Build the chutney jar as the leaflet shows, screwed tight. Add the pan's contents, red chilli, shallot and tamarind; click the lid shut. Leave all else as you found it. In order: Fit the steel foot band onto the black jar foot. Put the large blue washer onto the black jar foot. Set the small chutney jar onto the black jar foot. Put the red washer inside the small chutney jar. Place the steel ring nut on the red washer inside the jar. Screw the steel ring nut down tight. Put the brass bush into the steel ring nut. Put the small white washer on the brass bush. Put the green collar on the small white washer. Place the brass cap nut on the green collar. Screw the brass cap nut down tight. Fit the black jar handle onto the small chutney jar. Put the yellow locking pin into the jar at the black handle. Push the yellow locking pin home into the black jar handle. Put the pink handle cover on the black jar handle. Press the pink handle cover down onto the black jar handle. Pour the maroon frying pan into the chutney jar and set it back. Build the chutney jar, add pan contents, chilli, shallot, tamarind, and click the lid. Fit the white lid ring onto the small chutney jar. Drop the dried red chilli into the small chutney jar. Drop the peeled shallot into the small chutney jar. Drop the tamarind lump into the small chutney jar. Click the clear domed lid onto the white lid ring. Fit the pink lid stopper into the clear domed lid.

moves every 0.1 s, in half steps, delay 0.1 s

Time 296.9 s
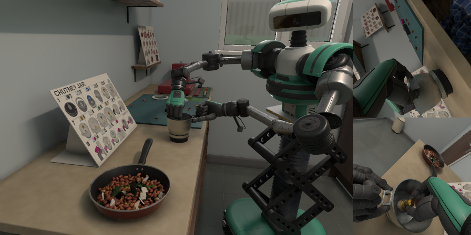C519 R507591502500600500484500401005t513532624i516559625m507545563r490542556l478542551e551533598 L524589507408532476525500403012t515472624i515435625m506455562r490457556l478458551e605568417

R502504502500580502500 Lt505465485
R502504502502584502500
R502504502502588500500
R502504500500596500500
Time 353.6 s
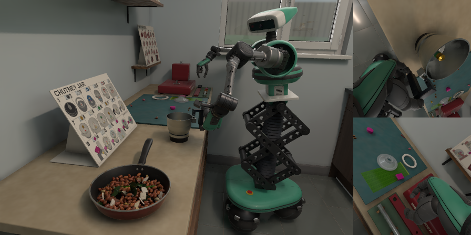C519 R551572713500600500404500473016t515525624i516569625m506543574r490540566l478539560e652527756 L532588507478508597508401510046t516494624i515412626m507455563r490457556l478458551e573520532

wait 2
L502498498
hold
Lt500476498
hold
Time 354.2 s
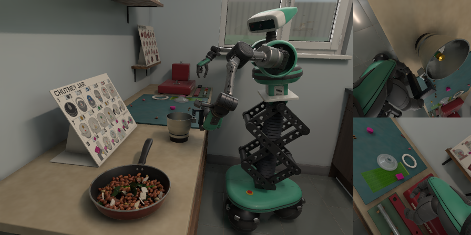C519 R551572713500600500404500473016t515525624i516569625m506543574r490540566l478539560e652527756 L533587507478508597508401510046t516494624i515412626m507455563r490457556l478458551e573520532

hold
L500502500500500504500
L500504500501500508500
L500508498501502510500
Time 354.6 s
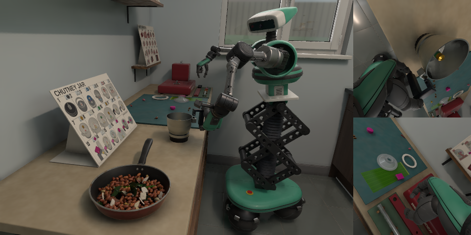C519 R551572713500600500404500473016t515525624i516569625m506543574r490540566l478539560e652527756 L532588507477507597510401510045t515493624i515411626m507455563r490457556l478458551e574520532

L498510498499502512500
L498510500499502514500
L500508500499502516500
L500508498501502512500
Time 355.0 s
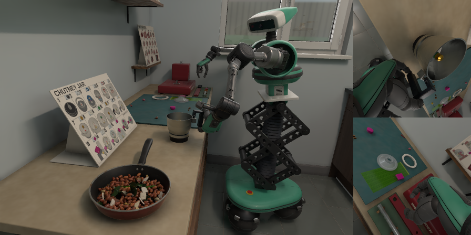C519 R551572713500600500404500473016t515525624i516569625m506543574r490540566l478539560e652527756 L532590507478505597520402510045t515493624i515411626m507455563r490457556l478458551e574521531

L500508498
L498506500
L498504502
hold
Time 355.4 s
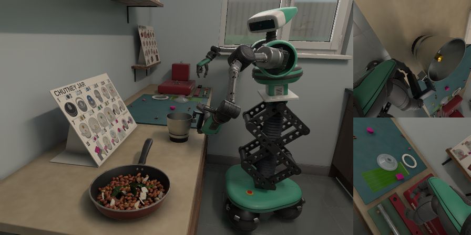C519 R551572713500600500404500473016t515525624i516569625m506543574r490540566l478539560e652527756 L532591506479504598524403509045t515493624i515411626m507455563r490457556l478458551e575523529

L500498500
hold
hold
hold
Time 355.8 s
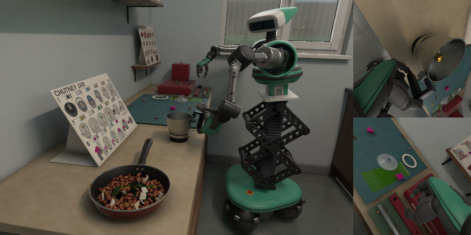C519 R551572713500600500404500473016t515525624i516569625m506543574r490540566l478539560e652527756 L532591506479504598523403509045t515493624i515411626m507455563r490457556l478458551e575523530

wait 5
L500498498
hold
L500500500
L500502500
L500502500
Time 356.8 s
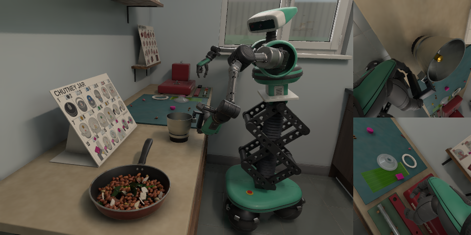C519 R551572713500600500404500473016t515525624i516569625m506543574r490540566l478539560e652527756 L532591506479504598523403509045t515493624i515411626m507455563r490457556l478458551e575523529

L502502500
hold
L500500500
hold
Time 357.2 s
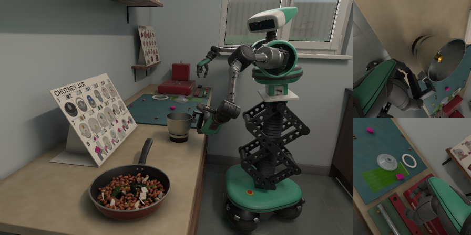C519 R551572713500600500404500473016t515525624i516569625m506543574r490540566l478539560e652527756 L532591506479504598524403509045t514494624i515412626m507455563r490457556l478458551e575523529

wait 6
L500498500500498500500
hold
L498498500500498500500
L498500500500498500500
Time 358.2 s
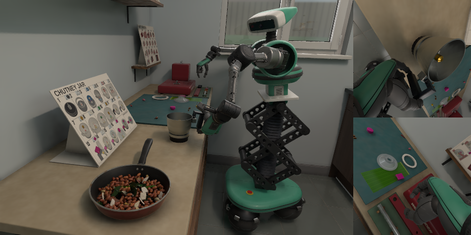C519 R551572713500600500404500473016t515525624i516569625m506543574r490540566l478539560e652527756 L532591506478504597524403510045t514493624i515411626m507455563r490457556l478458551e575523530

L500500500
hold
L502502500
hold
L500504500
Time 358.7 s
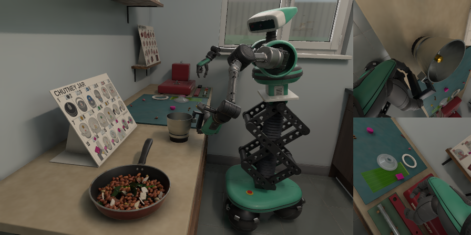C519 R551572713500600500404500473016t515525624i516569625m506543574r490540566l478539560e652527756 L532591506477504597524403510045t514494624i515411626m507455563r490457556l478458551e575523530

L500500500
hold
hold
hold
Lt503476498
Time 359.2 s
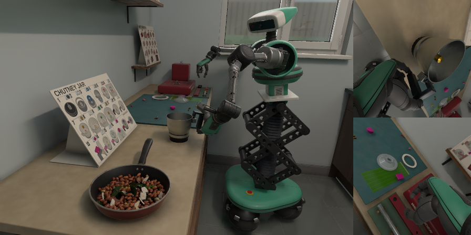C519 R551572713500600500404500473016t515525624i516569625m506543574r490540566l478539560e652527756 L532591506477504597524403510045t514494624i515412626m507455563r490457556l478458551e575523530

hold
hold
L500498500
hold
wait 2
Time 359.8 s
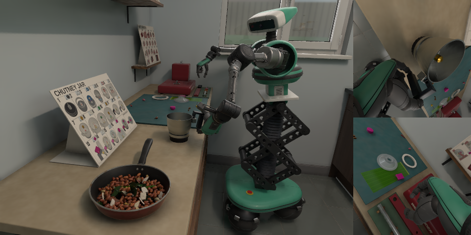C519 R551572713500600500404500473016t515525624i516569625m506543574r490540566l478539560e652527756 L532591506477504597524403510045t515494624i515411626m507455563r490457556l478458551e575522530

L500500502
hold
L500502500
hold
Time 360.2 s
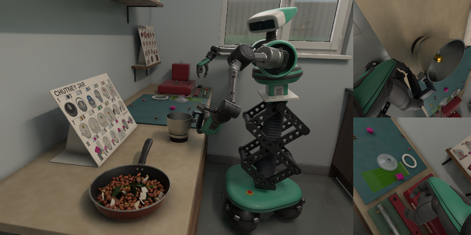C519 R551572713500600500404500473016t515525624i516569625m506543574r490540566l478539560e652527756 L531591507477504597524403510045t515494624i515412626m507455563r490457556l478458551e575522530

L502502500
hold
L500502500
L500500500
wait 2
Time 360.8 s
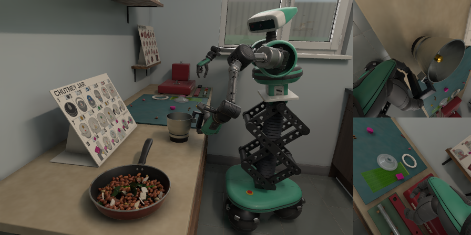C519 R551572713500600500404500473016t515525624i516569625m506543574r490540566l478539560e652527755 L532591506477504597524403510045t515494624i515412626m507455563r490457556l478458551e575523530

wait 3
L500498500
L500496500
L500496500
L500496500
L502494500492502497500
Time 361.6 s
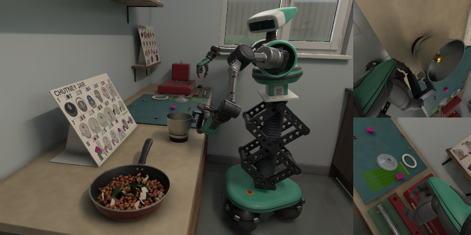C519 R551572713500600500404500473016t515525624i516569625m506543574r490540566l478539560e652527756 L531591506477504597523403510045t515493624i515411626m507455563r490457556l478458551e575522530

L502492498486502495500
L500494500488502497500
hold
hold
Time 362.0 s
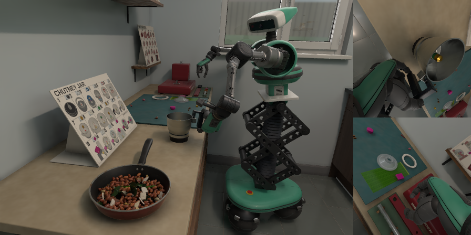C519 R551572713500600500404500473016t515525624i516569625m506543574r490540566l478539560e652527755 L532590506478512597521404517045t515493624i515411626m507455563r490457556l478458551e573520533

hold
hold
L500500500500498502500
L500500500500498504500
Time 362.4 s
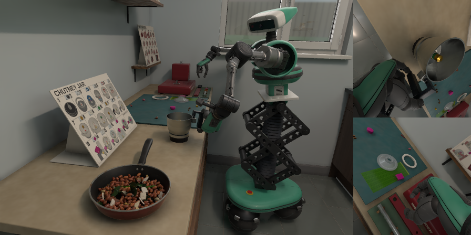C519 R551572713500600500404500473016t515525624i516569625m506543574r490540566l478539560e652527755 L532590506478512597521404517045t515493624i515411626m507455563r490457556l478458551e573520533

hold
Lt501477498
L500500500
L500502500
hold
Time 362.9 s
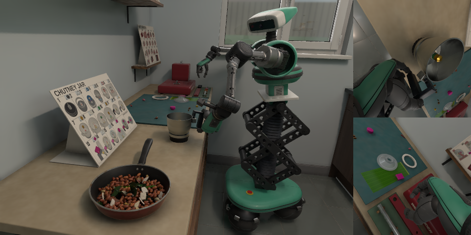C519 R551572713500600500404500473016t515525624i516569625m506543574r490540566l478539560e652527756 L532591506477512597523404517045t515493624i515411626m507455563r490457556l478458551e573519533

L500502500
L500504500
hold
hold
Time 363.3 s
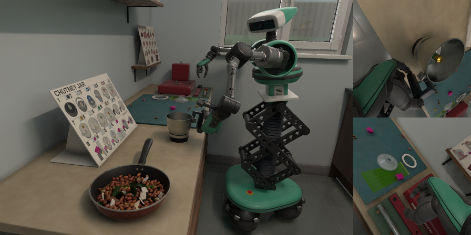C519 R551572713500600500404500473016t515525624i516569625m506543574r490540566l478539560e652527756 L532591506477512597523404517045t515493624i515411626m507455563r490457556l478458551e573520533

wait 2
L502498500500500498500
hold
L500498502500500498500
L500500502
